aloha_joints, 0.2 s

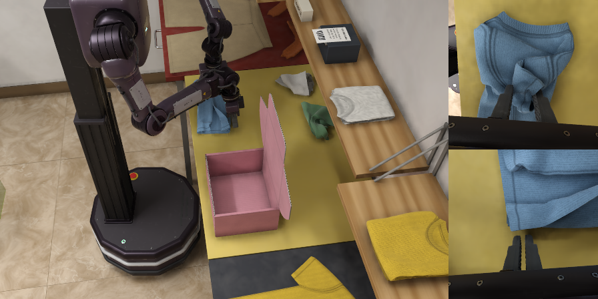R joints 11 3 -50 81 19 -86 28, 424 -5 29, 13 -14 -98, -4 99 -15, 6. L joints 62 47 -106 105 -57 -28 63, 341 189 39, 0 0 -100, 98 18 0, 30. Torso joints 869. Base. Camera 387 -1343 1397, 0 66 -75, 100 0 -1
[1.074, 0.821, -1.850, 1.828, -1.003, -0.487, 1.098, 0.27, 0.187, 0.048, -0.873, 1.410, 0.331, -1.510, 0.481, 0.05, 0.869, 0.000, 0.000, 0.000]

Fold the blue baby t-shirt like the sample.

[1.073, 0.822, -1.851, 1.830, -1.003, -0.488, 1.099, 0.27, 0.187, 0.049, -0.873, 1.411, 0.331, -1.510, 0.480, 0.07, 0.869, 0.000, 0.000, 0.000]
